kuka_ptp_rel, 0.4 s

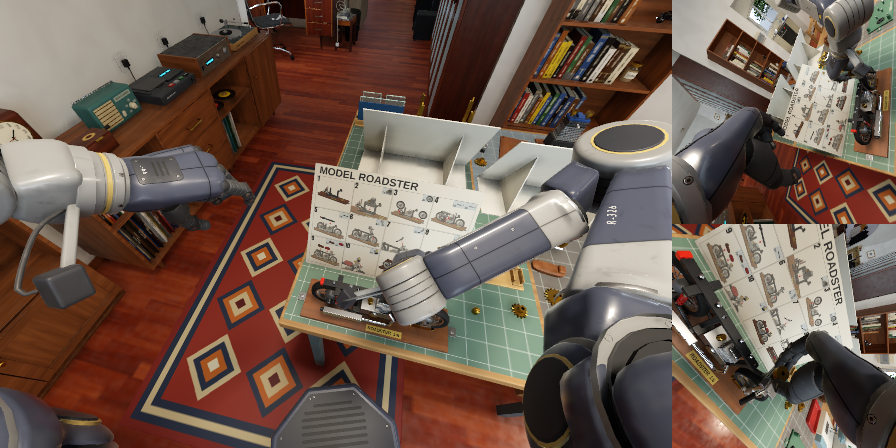R joints 31 91 -116 134 50 -102 103, 311 -183 191, -13 -40 -90, 99 -10 -10, 16, tips 15 31 124, 24 61 125, 6 63 125, -10 42 56, -22 42 51. L joints 76 93 -58 129 105 -61 -12, 363 142 411, 36 -8 -93, -38 90 -23, 38, tips 15 -11 124, 15 -83 125, 6 -44 74, -10 -40 66, -22 -39 59. Torso joints 699. Base. Head -5 52. Camera 96 5 707, 61 -6 -79, -9 -100 1

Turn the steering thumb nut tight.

R: PTP_REL {A1 2.78, A2 1.28, A3 -0.04, A4 0.71, A5 -0.91, A6 4.33, A7 -4.96}
R: GRIP(1.9)
R: SET_thumb({thumb_x -1.7, thumb_y -15.0, thumb_z 5.6})
R: SET_index({index_x 1.1, index_y 9.4, index_z 3.4})
R: SET_middle({middle_x 0.0, middle_y 8.5, middle_z 3.3})
R: SET_ring({ring_x -0.3, ring_y 0.2, ring_z -0.2})
L: PTP_REL {A1 -0.08, A2 0.06, A3 -0.02, A4 0.00, A5 -0.06, A6 0.03, A7 0.10}
L: GRIP(37.9)
